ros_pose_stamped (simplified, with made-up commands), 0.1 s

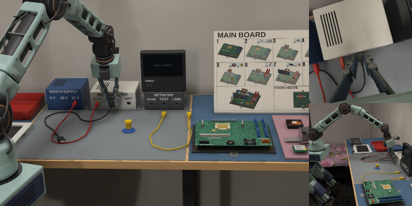R 717 -14 47, 32 7 -95, 24 -97 1, 20. Camera -881 -756 682, 88 32 -35, 33 -94 -4
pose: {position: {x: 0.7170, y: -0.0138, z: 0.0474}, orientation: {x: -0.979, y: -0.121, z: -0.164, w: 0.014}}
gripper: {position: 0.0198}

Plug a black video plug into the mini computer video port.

pose: {position: {x: 0.7287, y: -0.0106, z: 0.0476}, orientation: {x: -0.976, y: -0.120, z: -0.179, w: 0.014}}
gripper: {position: 0.0005}
